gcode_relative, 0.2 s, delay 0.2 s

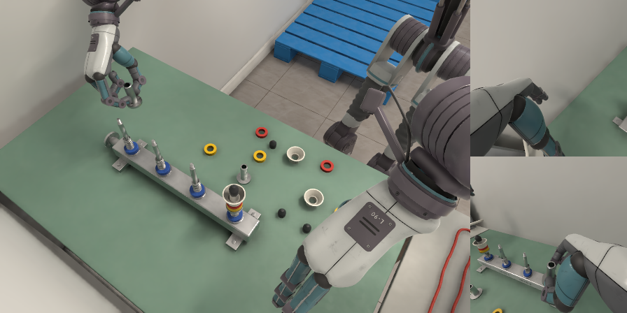R 733 -318 199, -16 44 -88, 94 33 0, 5, tips 24 38 133, 27 72 135, 9 55 79. L 729 242 323, 0 0 -100, -100 0 0, 119, tips 21 13 152, 30 -130 154, 6 -130 154. Base. Camera 900 271 794, -35 -43 -83, -77 64 -2

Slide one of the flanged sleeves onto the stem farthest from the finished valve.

T1 G91 G1 X17.9 Y-4.7 Z-2.1 A0.1 B0.0 C-0.4 S0.0
